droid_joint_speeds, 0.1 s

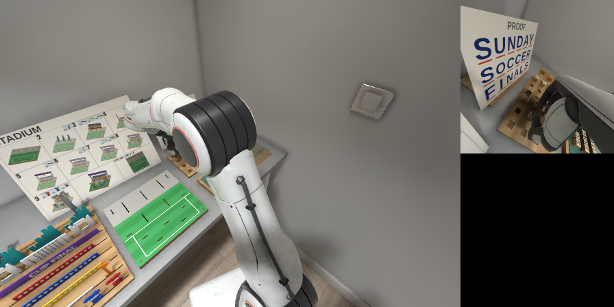R joints -19 25 93 -63 77 83, 666 67 38, -1 0 -100, 39 -92 0, 4, tips 25 48 155, 25 86 156, 9 61 105, -14 57 93, -30 56 84. Torso joints 370. Camera 17 126 636, 66 -28 -70, -38 -92 0

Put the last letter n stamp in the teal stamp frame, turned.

[0.00, 0.06, 0.01, 0.00, -0.06, 0.07, 0.97, 0.000, 0.000, 0.000, 0.000, 0.000, 0.000, 0.000, 0.000, 0.000, 0.000, 0.000, 0.000, 0.000, 0.000, 0.000, 0.000]
